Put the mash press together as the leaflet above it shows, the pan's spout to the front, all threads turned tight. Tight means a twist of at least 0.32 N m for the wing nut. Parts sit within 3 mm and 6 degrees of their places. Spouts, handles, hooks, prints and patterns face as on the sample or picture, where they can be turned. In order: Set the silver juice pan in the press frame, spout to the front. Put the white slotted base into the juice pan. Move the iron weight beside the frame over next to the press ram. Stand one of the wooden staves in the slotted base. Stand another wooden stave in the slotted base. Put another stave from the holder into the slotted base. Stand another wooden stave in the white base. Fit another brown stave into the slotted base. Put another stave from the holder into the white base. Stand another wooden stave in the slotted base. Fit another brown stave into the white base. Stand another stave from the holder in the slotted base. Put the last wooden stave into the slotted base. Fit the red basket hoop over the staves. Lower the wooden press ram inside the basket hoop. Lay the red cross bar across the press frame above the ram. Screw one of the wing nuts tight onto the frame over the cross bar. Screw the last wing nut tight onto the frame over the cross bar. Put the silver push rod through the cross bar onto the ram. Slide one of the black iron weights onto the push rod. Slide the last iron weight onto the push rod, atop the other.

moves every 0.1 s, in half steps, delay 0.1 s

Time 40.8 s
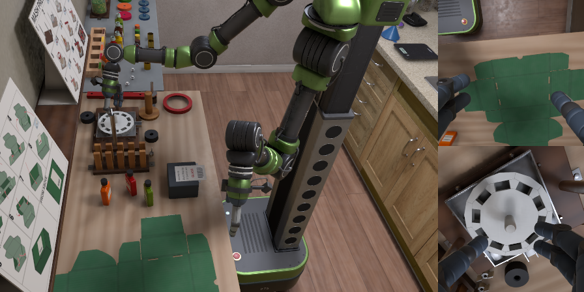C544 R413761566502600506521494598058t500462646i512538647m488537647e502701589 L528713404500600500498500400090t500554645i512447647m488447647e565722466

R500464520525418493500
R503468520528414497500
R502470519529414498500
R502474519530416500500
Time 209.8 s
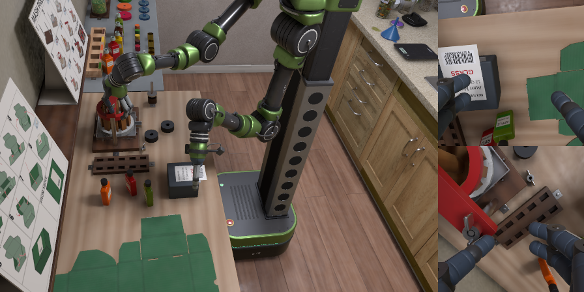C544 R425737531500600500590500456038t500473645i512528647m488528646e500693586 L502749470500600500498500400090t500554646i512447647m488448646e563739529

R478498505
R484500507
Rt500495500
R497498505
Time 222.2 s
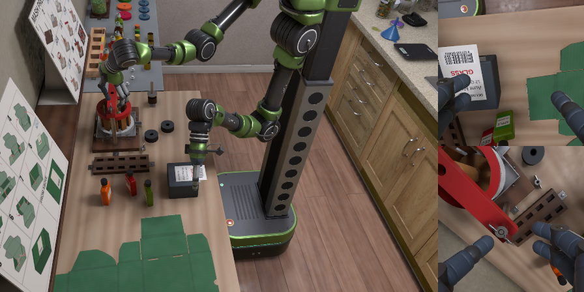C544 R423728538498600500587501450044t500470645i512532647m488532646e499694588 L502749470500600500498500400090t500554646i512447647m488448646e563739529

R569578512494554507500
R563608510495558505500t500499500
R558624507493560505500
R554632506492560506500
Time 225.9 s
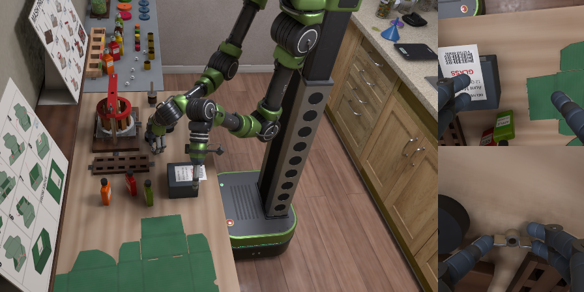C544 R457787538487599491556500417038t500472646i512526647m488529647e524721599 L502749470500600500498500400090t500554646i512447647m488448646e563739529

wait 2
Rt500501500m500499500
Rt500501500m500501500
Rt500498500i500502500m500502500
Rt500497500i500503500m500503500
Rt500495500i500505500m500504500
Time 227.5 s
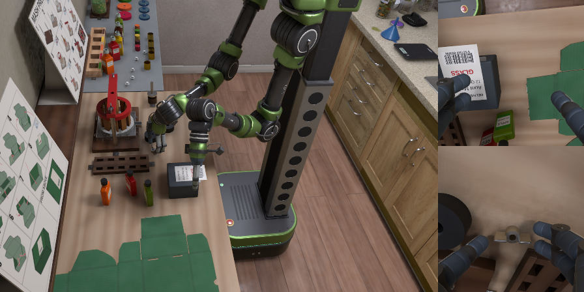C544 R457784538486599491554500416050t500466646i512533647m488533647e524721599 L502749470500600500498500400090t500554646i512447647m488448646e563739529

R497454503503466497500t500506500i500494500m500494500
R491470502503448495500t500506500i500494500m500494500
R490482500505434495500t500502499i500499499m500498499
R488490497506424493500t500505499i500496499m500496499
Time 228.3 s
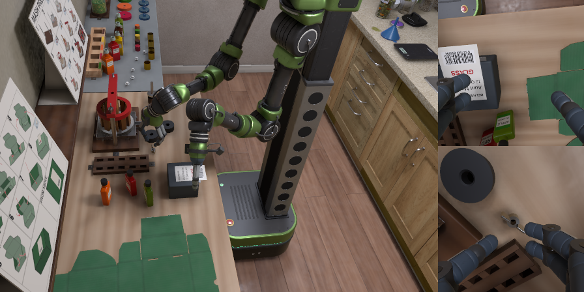C544 R455777537498600492594499466028t500477645i512523646m488523647e525724604 L502749470500600500498500400090t500554646i512447647m488448646e563739529

R499502498508418500500i500501500m500501500
R502504499508418502500
R504512501507426504500
R506524501505436503500
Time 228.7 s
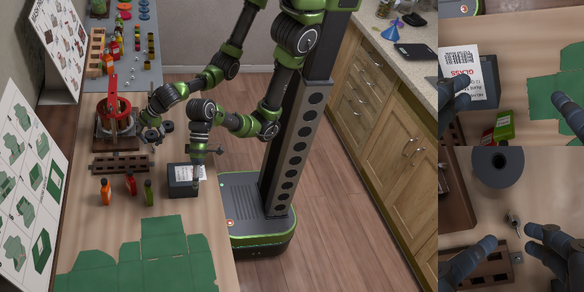C544 R455777537501600497599499512029t500476645i512523646m488523646e526726607 L502749470500600500498500400090t500554646i512447647m488448646e563739529

R505528503503456503500
R503518503501474502500
R503508503
hold
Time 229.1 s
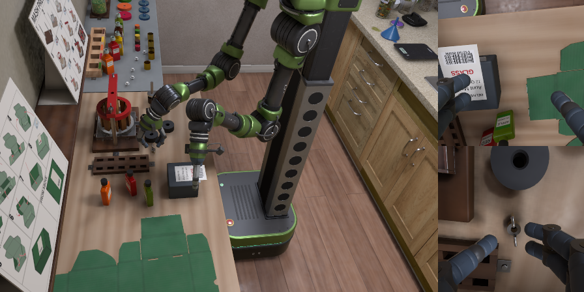C544 R455781537500600500593500536030t500476645i512523646m488523646e527728610 L502749470500600500498500400090t500554646i512447647m488448646e563739529

hold
hold
R502514500
R504530501499498498500
R504542501
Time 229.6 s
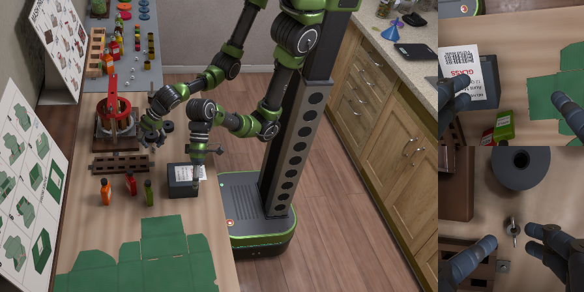C544 R455782537500600500593500537030t500476645i512523646m488523646e527728610 L502749470500600500498500400090t500554646i512447647m488448646e563739529

R502542502
R502530502
hold
hold
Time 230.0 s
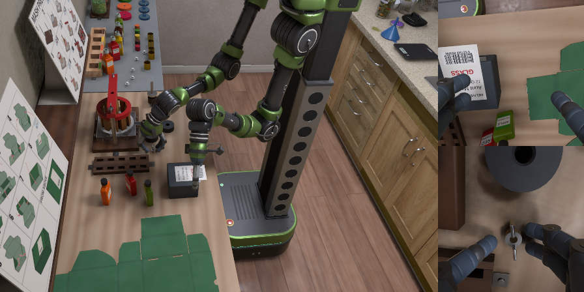C544 R455789537501600500593499538030t500476645i512523646m488523646e527728610 L502749470500600500498500400090t500554646i512447647m488448646e563739529

Rt500504500i500497500m500496500
Ri500496500
Rt500505500m500496500
Rt500505500i500496500m500496500
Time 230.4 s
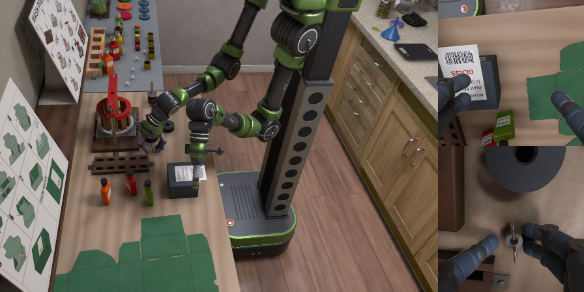C544 R455789537500600499593500538024t500479645i512521646m488520646e527728610 L502749470500600500498500400090t500554646i512447647m488448646e563739529

Rt500505500i500496500m500496500
R503502503t500505500i500496500m500496500
Rt500505500i500496500m500496500
Rt500505500i500496500m500496500
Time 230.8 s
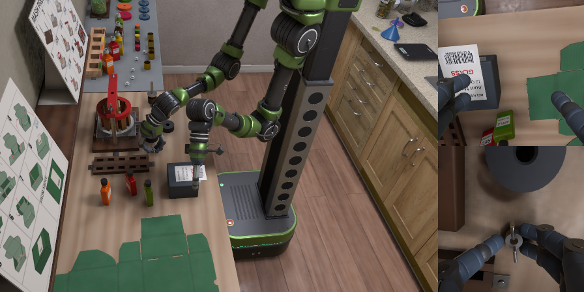C544 R455789537500600499593500538015t500484645i512516646m488516646e527728610 L502749470500600500498500400090t500554646i512447647m488448646e563739529

Rt500505500i500496500m500496500
Rt500499500i500501500m500495500
Rt500502499i500499500m500499500
Rt500506497i500496498m500497498
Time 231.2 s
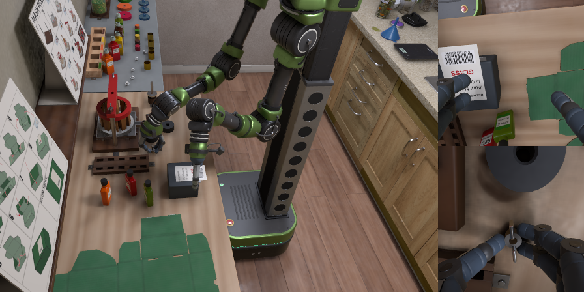C544 R455789536500600499593500538012t500485646i512515647m488513647e527728610 L502749470500600500498500400090t500554646i512447647m488448646e563739529

Rt500510497i500493498m500495498
Rt500509497m500495498
R501498502
R501486502m500494498
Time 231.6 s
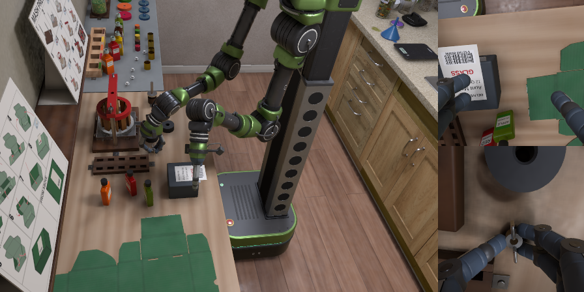C544 R455789537500600499593500538009t500487645i512514646m488513646e527728610 L502749470500600500498500400090t500554646i512447647m488448646e563739529

R501476502i500494498
R501474502
hold
hold
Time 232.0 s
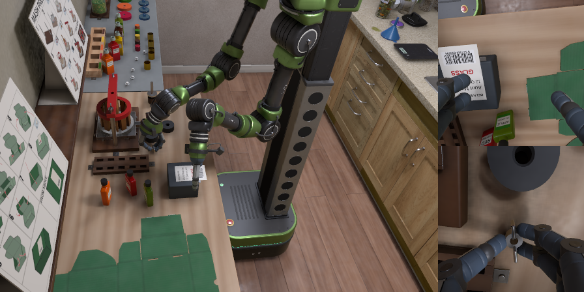C544 R455786537501600499593500538009t500487645i512515647m488512646e527728610 L502749470500600500498500400090t500554646i512447647m488448646e563739529

hold
hold
R493474521500504500500
R482450541500508500500
R471424563500514500500
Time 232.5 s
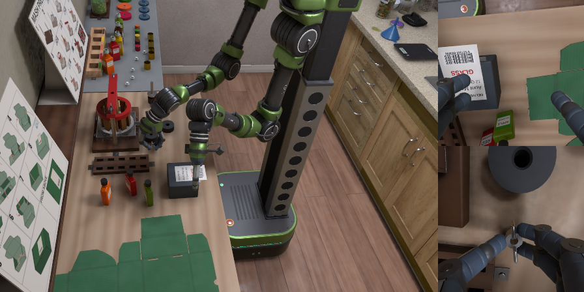C544 R455784538501600499593500537009t500487645i512515647m488512646e527728610 L502749470500600500498500400090t500554646i512447647m488448646e563739529

R462410577500518500500
R454400584500520500500
R451398589500522500500
R447398588502522500500
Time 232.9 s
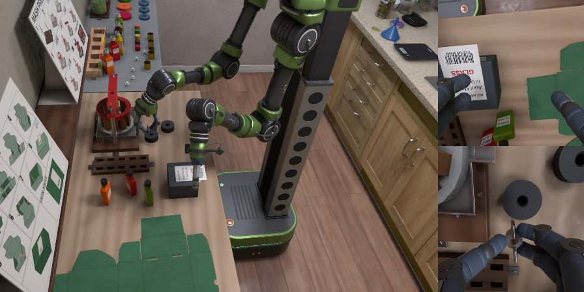C544 R448770550501600499596500528009t500487645i512515647m488512646e526729614 L502749470500600500498500400090t500554646i512447647m488448646e563739529

R447400588502522500500
R443402587502522500500
R439404587500522500500
R435406588500522500500
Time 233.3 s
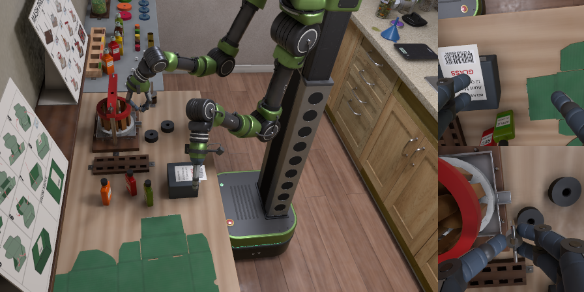C544 R439753564500600499599500515009t500487645i512515647m488512646e521728617 L502749470500600500498500400090t500554646i512447647m488448646e563739529

R433408587500520498500
R426412588500520498500
R421418586500520500500
R410432586502520500500
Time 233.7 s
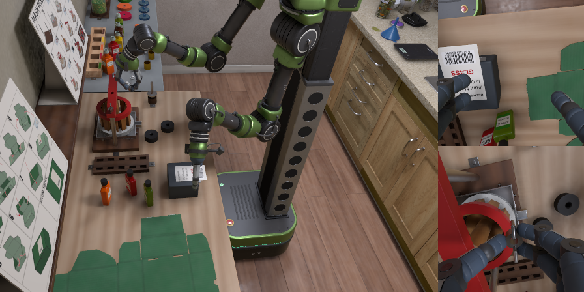C544 R427739578501600499600499504009t500487645i512515647m488512646e512724618 L502749470500600500498500400090t500554646i512447647m488448646e563739529

R405448581502520500500
R414478570500518500500
R430502556500514500500
R457512537
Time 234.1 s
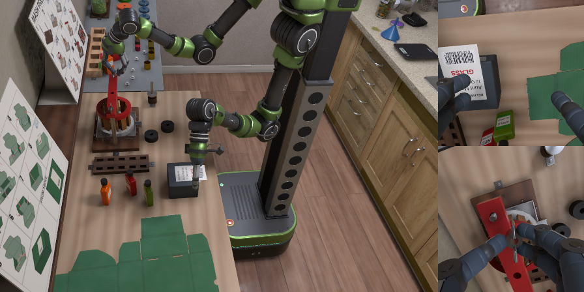C544 R412731591501600499600499493009t500487645i512515647m488512646e500717620 L502749470500600500498500400090t500554646i512447647m488448646e563739529

R479508518500504500500
R494502507
hold
hold
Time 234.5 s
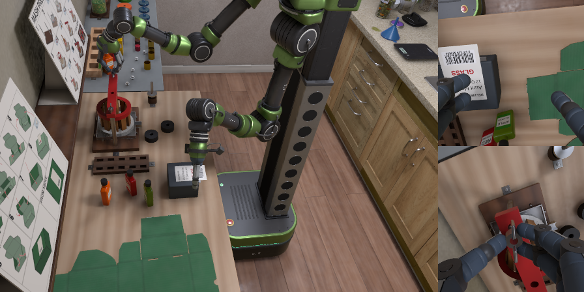C544 R408733594502600499599498490009t500487645i512515647m488512646e497715621 L502749470500600500498500400090t500554646i512447647m488448646e563739529

Rt500506498i500493497
R502502502
R501506504498500500500
R501512506497502497500
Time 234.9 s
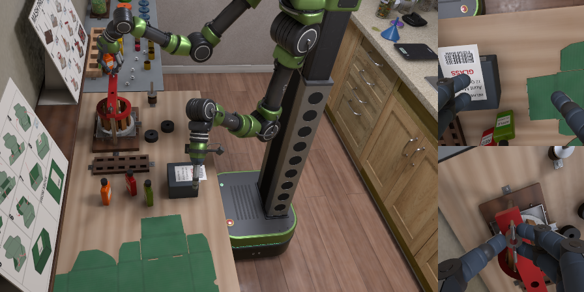C544 R408733594502600499599498490009t500487645i512514646m488512646e497715621 L502749470500600500498500400090t500554646i512447647m488448646e563739529

R501514504
R502516502
R502518500
R502514502500508500500
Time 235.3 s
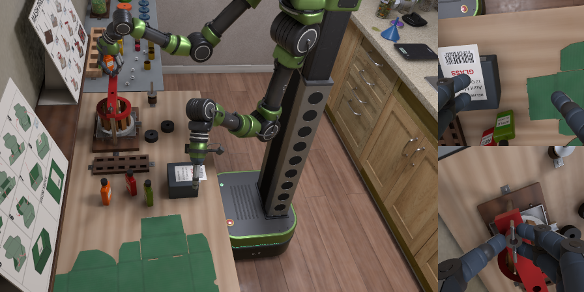C544 R408736594503600498599497489009t500487645i512514646m488512646e497715622 L502749470500600500498500400090t500554646i512447647m488448646e563739529

R502508502500522500500
R502504502500540500500
R502504502500554500500
R501502504500566500500
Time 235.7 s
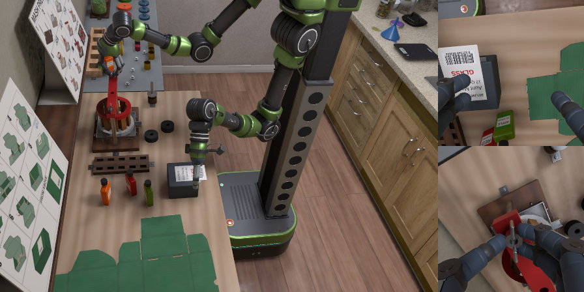C544 R408737594503600497597497476009t500487645i512514646m488512646e497715621 L502749470500600500498500400090t500554646i512447647m488448646e563739529

R501502504500572500500
R501502504500574500500
R502502502500574500500
R502502502500568502500
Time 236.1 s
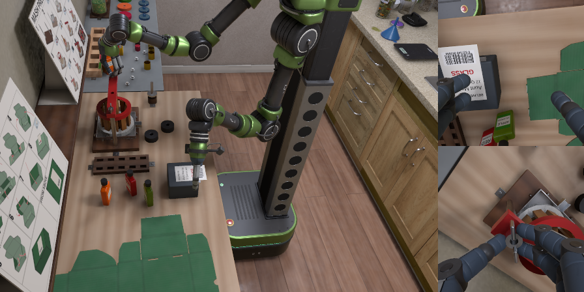C544 R408737595501600496577497436009t500487645i512514646m488512646e495711618 L502749470500600500498500400090t500554646i512447647m488448646e563739529

R502502502500558500500
R502502502500542500500
R502502502500526500500
hold
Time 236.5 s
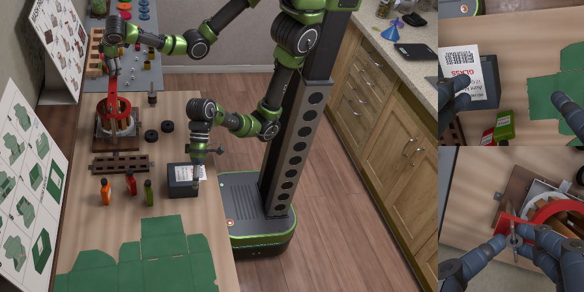C544 R408737595500600496558497419009t500487645i512514646m488512646e493709617 L502749470500600500498500400090t500554646i512447647m488448646e563739529

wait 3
Rt500503499i500496499m500497499
R502500502t500500499i500499500m500499500
R501498502t500498500i500502500m500502500
R501498502t500497500i500503500m500503500
R506496499502500500500t500497500i500504500m500504500
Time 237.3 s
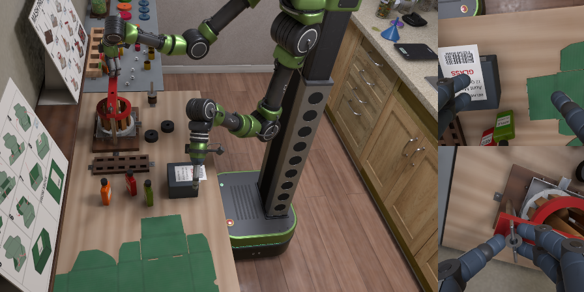C544 R408737595499600496556497417011t500486645i512515646m488513647e493709616 L502749470500600500498500400090t500554646i512447647m488448646e563739529

R513494497504500499500t500492500i500509500m500509500
R520492494506500499500t500487500i500513500m500513500
R524492493506500499500i500509500
R535496490
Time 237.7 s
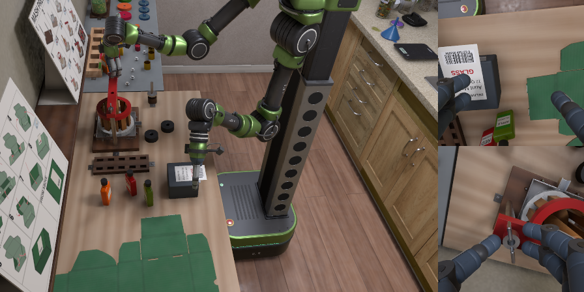C544 R409737594500600498556498417027t500478645i512523646m488521646e493709615 L502749470500600500498500400090t500554646i512447647m488448646e563739529

R544498488
R546500480502500500500
R536498467
R521500455t500501500
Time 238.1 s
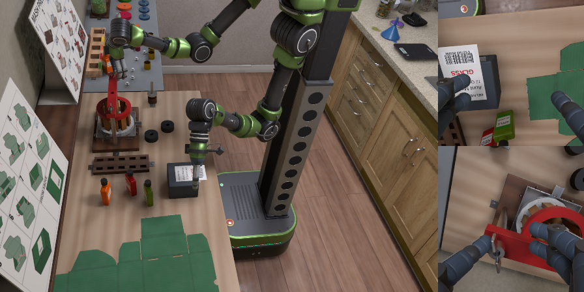C544 R415736592499600500556500417041t500470645i512528646m488528646e497712614 L502749470500600500498500400090t500554646i512447647m488448646e563739529

R501500451t500503500
R477500456t500505500
R454500467t500505500
R445500491
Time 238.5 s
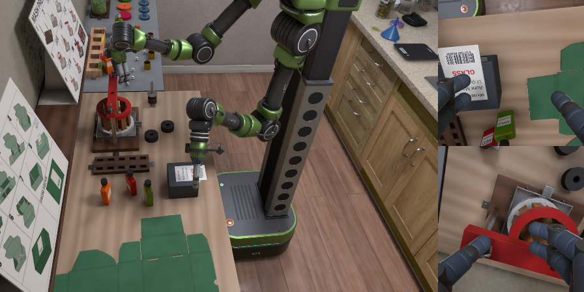C544 R417736586500600500555501416041t500470646i512528646m488528646e497710611 L502749471500600500498500400090t500554646i512447647m488448646e563739529

R447500517
R463500543
R485498556t500498500
R514498557t500497500
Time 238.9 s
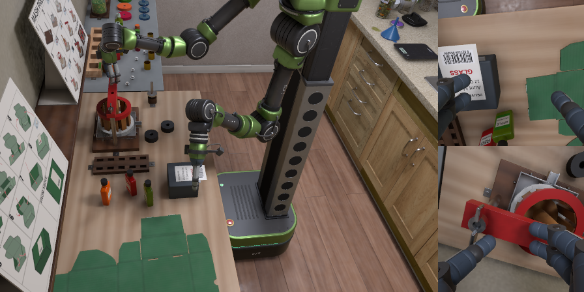C544 R408736585500600501555501417036t500474645i512528646m488528646e492704610 L501749470500600500498500400090t500554646i512447647m488448646e563739529

R534498549
R549500528t500496500
R556500507
R551500483t500496500
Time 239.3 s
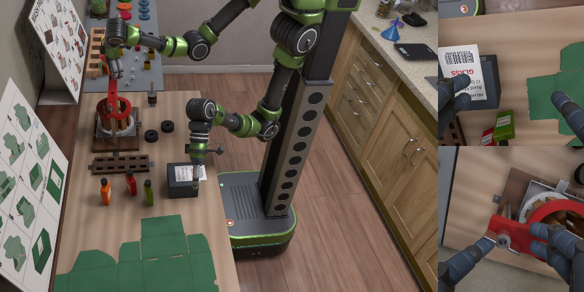C544 R411736593499600500556500417038t500473645i512528646m488528646e495710614 L502749470500600500498500400090t500554646i512447647m488448646e563739529

R539500464
R517500453t500500501
R496500448
R473500457t500505500
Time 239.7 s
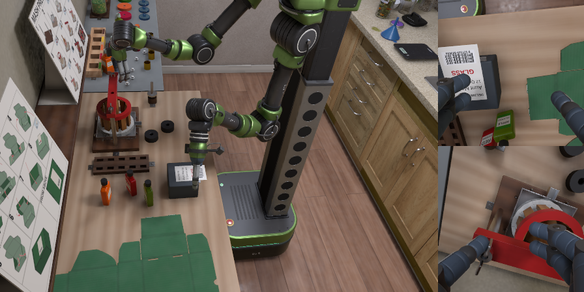C544 R417736589499600500556501417045t500466646i512528646m488528646e498712613 L502749471500600500498500400090t500554646i512447647m488448646e563739529

R455500465t500506499
R455500480
Rt500501500
hold
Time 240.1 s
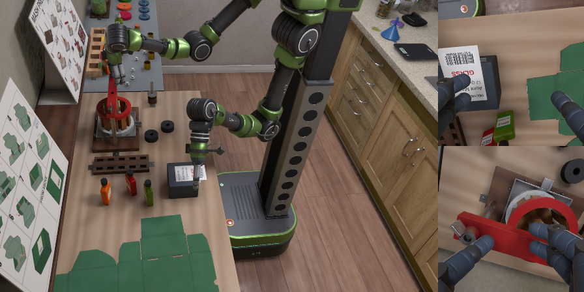C544 R413737583500600500555501417038t500473645i512528646m488528646e494706609 L502749470500600500498500400090t500554646i512447647m488448646e563739529

Rt500499501
R503496505t500498501
Rt500497500
R492500508t500497500
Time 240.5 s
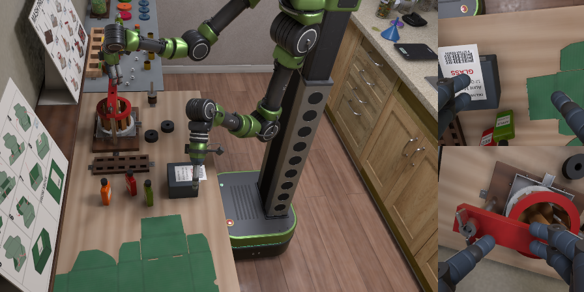C544 R411737583500600500556500417037t500473646i512528646m488528646e493706609 L502749470500600500498500400090t500554646i512447647m488448646e563739529

R479500522t500497500
R473500537t500496500
R482500553t500496501
R502500556
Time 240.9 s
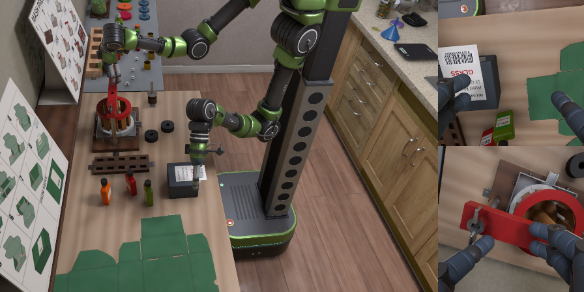C544 R409736585499600500556501417038t500472645i512528646m488528646e492705610 L502749470500600500498500400090t500554646i512447647m488448646e563739529

R525500553
R543500535
R554498515
R553498492t500497500
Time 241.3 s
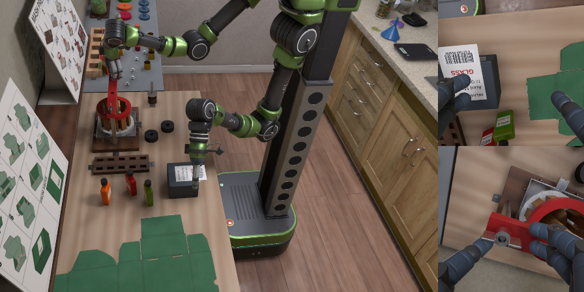C544 R410737593499600500556500417040t500471646i512528646m488528646e494709614 L502749470500600500498500400090t500554646i512447647m488448646e563739529

R544500469
R527500455
R503500449t500503499
R482498453
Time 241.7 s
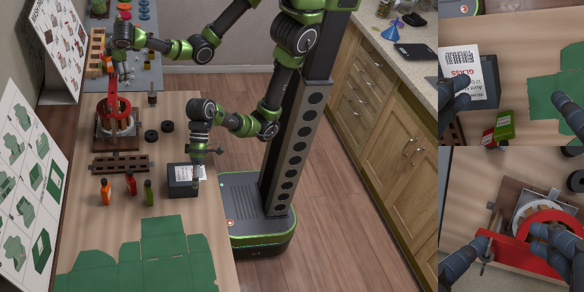C544 R417737590499600500556501417045t500465646i512528646m488528646e498713613 L502749471500600500498500400090t500554646i512447647m488448646e563739529

R459498464t500506499
R442498483t500504500
R442500509
R457502535t500500501
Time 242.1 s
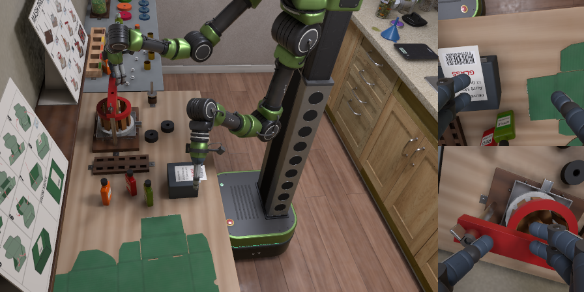C544 R413737583500600500555501417038t500472645i512528646m488528646e494707609 L502749470500600500498500400090t500554646i512447647m488448646e563739529

R480500553t500498501
R505498557t500497501
R529498552
R546498533t500496500
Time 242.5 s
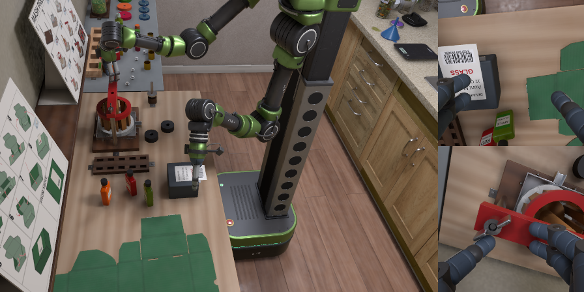C544 R408737590500600500556500417037t500474645i512528646m488528646e493708613 L502749470500600500498500400090t500554646i512447647m488448646e563739529

R555500513
R552500487t500496500
R543500467
R524500456
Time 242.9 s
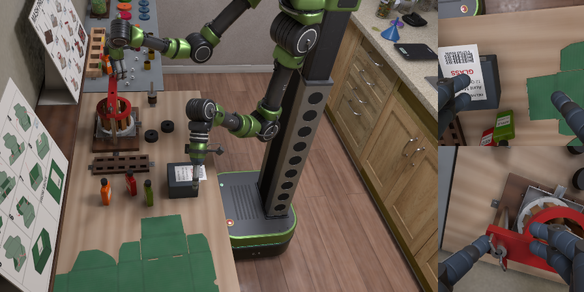C544 R415737593499600500556500417041t500469646i512528646m488528646e497712615 L502749470500600500498500400090t500554646i512447647m488448646e563739529

R506500456t500502500
R490500463t500505500
R476498470t500506500
R470498479t500505500
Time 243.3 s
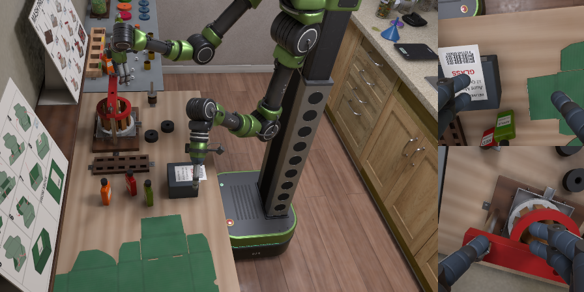C544 R418737587500600500555501416043t500467646i512528646m488528646e498711612 L502749471500600500498500400090t500554646i512447647m488448646e563739529

R470500487t500503500
R479500495
R487498501t500499500
hold
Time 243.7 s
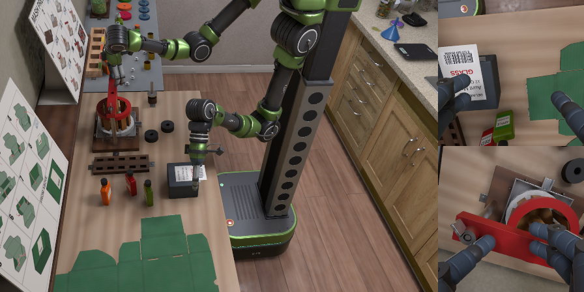C544 R413737583500600500555501417037t500474645i512528646m488528646e495707610 L502749470500600500498500400090t500554646i512447647m488448646e563739529

Rt500497500
Rt500496500
hold
Rt500495500
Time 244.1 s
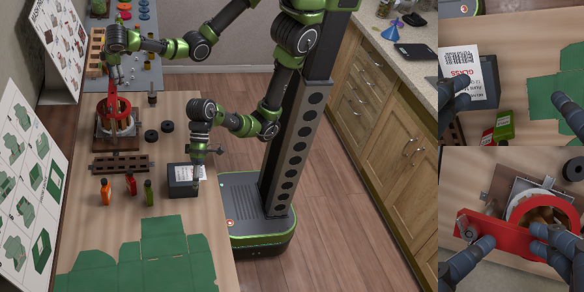C544 R412737583500600500556500417037t500474645i512528646m488528646e494707610 L502749470500600500498500400090t500554646i512447647m488448646e563739529

R497498505
R479498518t500495500
R467498529t500496501
R470500540t500496501
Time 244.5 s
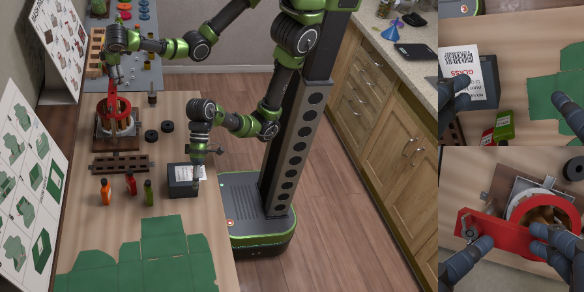C544 R411737584500600500556500417039t500472645i512528646m488528646e494707610 L502749470500600500498500400090t500554646i512447647m488448646e563739529

R486500544t500495501
R505502540t500496501
R517498533
R522498521
